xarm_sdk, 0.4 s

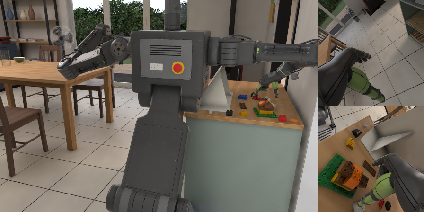R 417 -393 900, 34 4 -94, -11 99 0, 68, tips 15 -9 124, 15 103 125, 7 44 74, -10 41 66, -22 39 60. L 388 444 1028, 0 0 -100, -100 0 0, 96, tips 15 12 123, 21 -106 124, 4 -106 125, -13 -107 122, -28 -104 102. Base. Camera -982 -286 1265, 90 31 -31, 32 -95 0
right.set_servo_cartesian([417.2, -392.7, 900.4, 179.8, 20.1, -173.5])
right.set_gripper_position(600)
right.move_thumb(14.9, -9.4, 123.9)
right.move_index(15.0, 102.9, 124.6)
right.move_middle(6.6, 43.8, 74.1)
right.move_ring(-10.0, 40.5, 66.0)
right.move_little(-21.6, 39.0, 59.7)
left.set_servo_cartesian([387.7, 443.9, 1027.7, 179.9, -0.1, -90.0])
left.set_gripper_position(850)
left.move_thumb(15.0, 12.0, 123.1)
left.move_index(21.1, -105.6, 124.2)
left.move_middle(4.0, -106.2, 125.3)
left.move_ring(-12.6, -106.9, 121.5)
left.move_little(-28.2, -104.4, 102.2)
base.move(0.0, 0.0, 0.0)

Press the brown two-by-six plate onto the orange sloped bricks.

right.set_servo_cartesian([423.2, -391.1, 899.4, 179.8, 19.2, -173.5])
right.set_gripper_position(615)
right.move_thumb(15.4, -4.9, 123.7)
right.move_index(15.4, 100.2, 124.3)
right.move_middle(6.6, 43.8, 74.2)
right.move_ring(-10.1, 40.6, 66.2)
right.move_little(-21.0, 39.0, 59.0)
left.set_servo_cartesian([387.5, 444.0, 1027.7, 179.9, -0.1, -90.0])
base.move(-0.1, 0.0, 0.0)
